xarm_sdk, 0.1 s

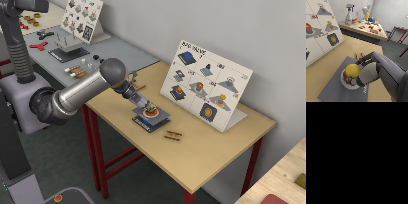R 483 -222 930, 59 -4 -80, -7 -100 0, 26, tips 13 13 104, 13 65 105, 5 38 53, -9 36 47. Base. Camera -224 -1060 1766, 53 61 -59, 75 -66 -1
arm.set_servo_cartesian([482.8, -222.5, 930.4, 179.7, -36.4, -3.5])
arm.set_gripper_position(275)
arm.move_thumb(12.8, 12.9, 104.4)
arm.move_index(12.7, 65.3, 105.4)
arm.move_middle(5.1, 37.9, 52.5)
arm.move_ring(-8.6, 35.6, 46.7)
base.move(0.0, 0.0, 0.0)

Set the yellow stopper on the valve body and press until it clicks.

arm.set_servo_cartesian([482.1, -222.5, 938.1, 179.6, -35.7, -3.5])
arm.set_gripper_position(304)
arm.move_thumb(12.8, 10.4, 104.4)
arm.move_index(12.7, 67.8, 105.4)
arm.move_ring(-8.6, 35.6, 46.6)
base.move(0.0, 0.1, 0.0)
